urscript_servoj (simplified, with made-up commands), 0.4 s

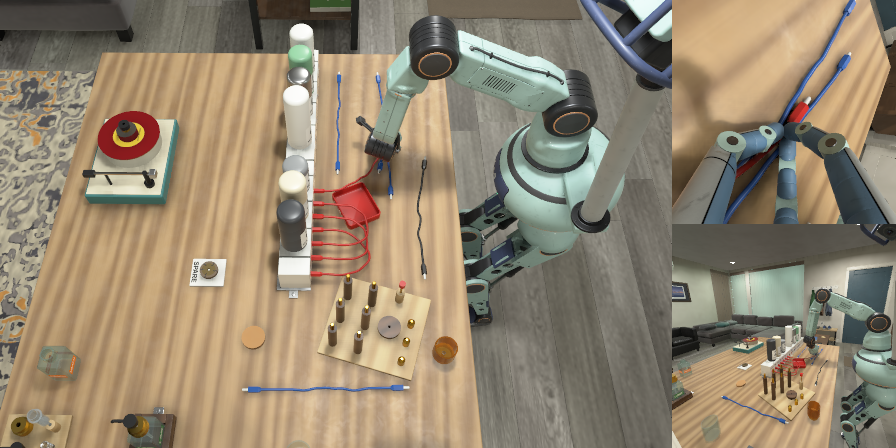R joints 1 50 114 109 -44 49, 370 -170 19, -13 -66 -74, -93 -19 33, 2, tips 0 -8 147, 7 4 148, -7 9 148. Torso joints 285. Base. Camera 505 964 1469, 1 -50 -87, -100 -1 0
servoj([0.0095, 0.8755, 1.9898, 1.9059, -0.7752, 0.8504])
rq_move(251)
set_thumb([0.000, -0.008, 0.147])
set_index([0.007, 0.004, 0.148])
set_middle([-0.007, 0.009, 0.148])
set_torso([0.285])
set_base([0.000, 0.000, 0.0000])

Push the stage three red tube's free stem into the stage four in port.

servoj([0.0128, 0.8363, 2.0143, 1.9201, -0.7794, 0.8255])
rq_move(215)
set_thumb([0.000, 0.018, 0.128])
set_index([-0.027, -0.016, 0.116])
set_middle([0.025, -0.015, 0.117])
set_base([0.000, 0.000, -0.0001])
